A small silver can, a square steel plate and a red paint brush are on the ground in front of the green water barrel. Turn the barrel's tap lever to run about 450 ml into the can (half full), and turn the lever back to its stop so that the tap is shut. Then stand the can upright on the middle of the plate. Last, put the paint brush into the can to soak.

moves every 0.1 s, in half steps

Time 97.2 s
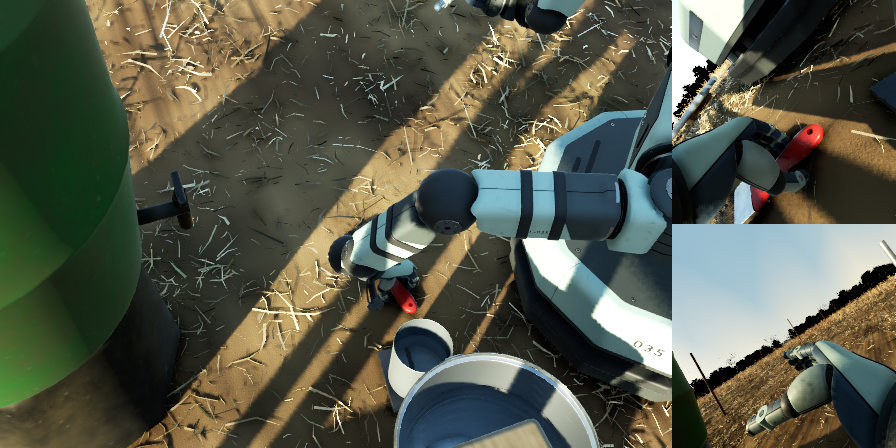C554 R540682512410495456459475587081t513490603i518589604m503590605r489590602e609632494 L532796429506600497414504450037t514485604i518437605m503435605r489437602e539690401

Lt502468491i499517496m500510498
Lt502468489i499516496m500510498r500504500
Lt502474490i500517495m500509498r500504500
Lt502474490i500519495m500509498r500505500
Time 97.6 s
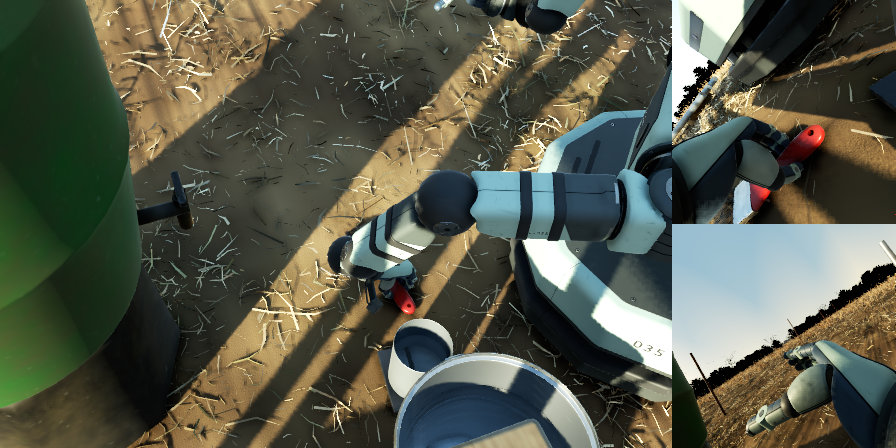C554 R540682512410495456459475587081t513490603i518589604m503590605r489590602e609632494 L532796429507600498414505450022t514475603i518441605m503441604r489441602e539691401

L504500500t502474489i500520494r500505499
L504488500t502473488m501509497r501505499
L503474498r501505499
L500454500t502475490i499518495m501507498r500504499
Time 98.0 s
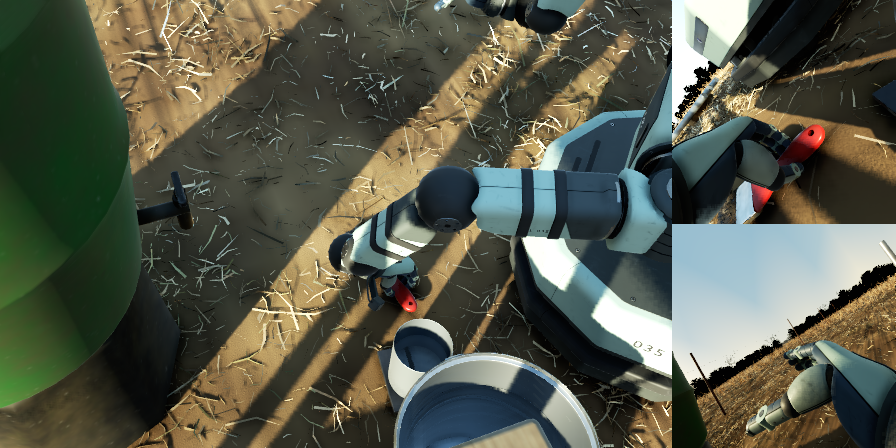C554 R540682512410495456459475587081t513490603i518589604m503590605r489590602e609632494 L532794429507600498414505450021t514476603i518442605m504442605r490443602e539689401

L500442500t501481493i499514496m500505498r500503499
L500446500t501477491i499516495m500506498r500504499
L500458500t502474489i500517494m500507497
L500476500t502471487i500519493m500508497
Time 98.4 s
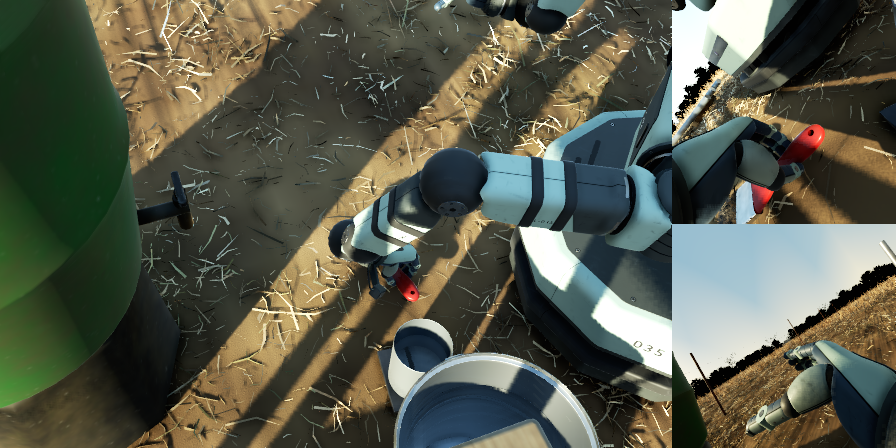C554 R540682512410495456459475587081t513490603i518589604m503590605r489590602e609632494 L532783429507600498414505450021t514476604i518442605m503442604r489443602e539679400

hold
Lr500504499
hold
Le500500493
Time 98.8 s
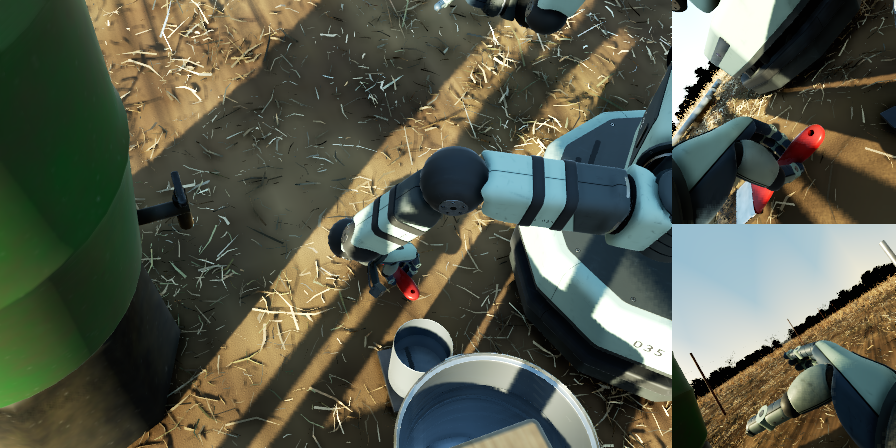C554 R540682512410495456459475587081t513490603i518589604m503590605r489590602e609632494 L532783429507600498414505450021t514476604i518442605m503442604r489443602e539678400

Le499500484
Le498502478
L502498499e497504473
Le498504475
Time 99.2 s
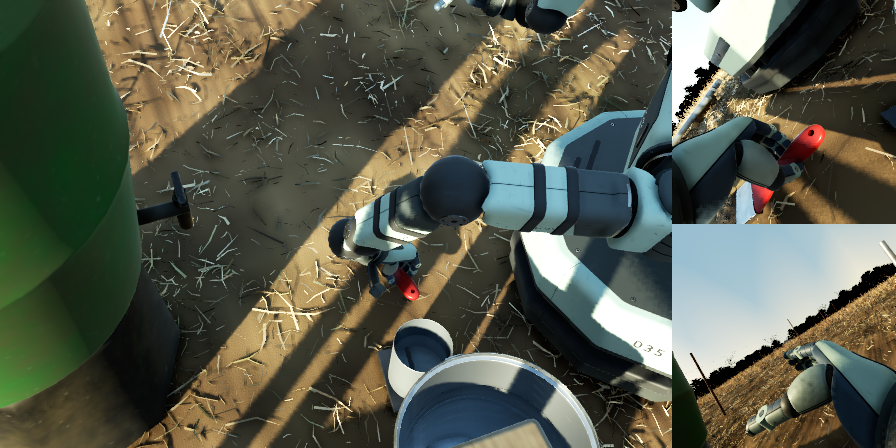C554 R540682512410495456459475587081t513490603i518589604m503590605r489590602e609632494 L532783429507600498414505450021t514476604i518442605m503442604r489443602e539678396

Le498510478
Le499510479
L502488499499500498500
L502472496496496498500
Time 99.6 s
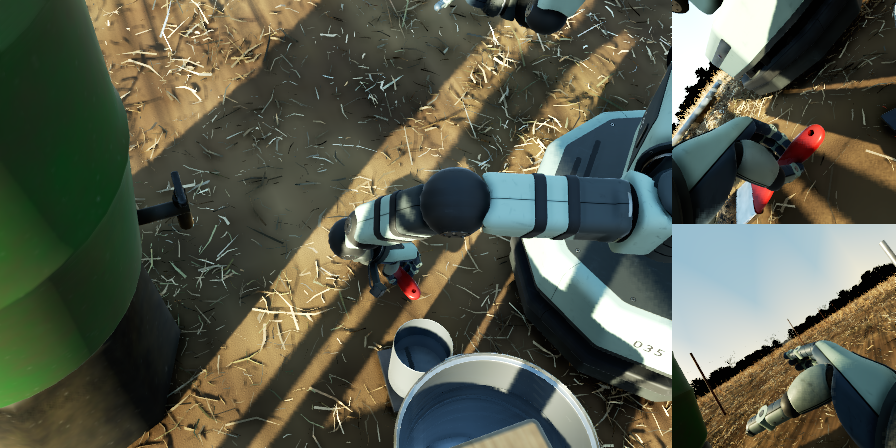C554 R540682512410495456459475587081t513490603i518589604m503590605r489590602e609632494 L532781428508600497414506450021t514476604i518442605m503442604r489443602e539679391

L504452491491492494500e504472483
L507430481487488487500
L509412477484486482500
L510402475480482480500
